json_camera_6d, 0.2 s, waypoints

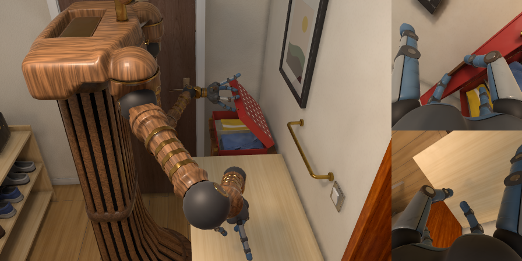R 139 395 1341, 1 81 58, 92 -23 31, 30, tips 0 -25 179, 144 0 159, 0 25 178, -145 0 159. L 242 -222 2034, 100 2 8, 6 58 -81, 53, tips 0 37 178, 124 0 174, -1 -36 177, -116 0 177. Base. Camera 1341, -1 -81 -58
{"right": {"position": [0.139, 0.395, 1.341], "rotation": [-0.386, -0.533, 0.753, 0.922, -0.234, 0.307], "gripper": 0.030, "thumb": [0.000, -0.025, 0.179], "index": [0.144, 0.000, 0.159], "middle": [0.000, 0.025, 0.178], "ring": [-0.145, 0.000, 0.159]}, "left": {"position": [0.242, -0.222, 2.034], "rotation": [0.063, -0.813, -0.579, 0.055, 0.582, -0.811], "gripper": 0.053, "thumb": [0.000, 0.037, 0.178], "index": [0.124, 0.000, 0.174], "middle": [-0.001, -0.036, 0.177], "ring": [-0.116, 0.000, 0.177]}, "base": [0.000, 0.000, 0.000]}

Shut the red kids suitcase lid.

{"right": {"position": [0.139, 0.395, 1.341], "rotation": [-0.386, -0.533, 0.753, 0.922, -0.234, 0.307], "gripper": 0.031, "thumb": [0.000, -0.025, 0.179], "index": [0.146, 0.000, 0.157], "middle": [0.000, 0.026, 0.179], "ring": [-0.146, 0.000, 0.157]}, "left": {"position": [0.229, -0.215, 2.039], "rotation": [0.073, -0.812, -0.579, 0.064, 0.583, -0.810], "gripper": 0.039, "thumb": [0.000, 0.015, 0.168], "index": [0.130, 0.000, 0.170], "middle": [-0.001, -0.009, 0.164], "ring": [-0.116, 0.000, 0.177]}, "base": [0.000, 0.000, 0.000]}
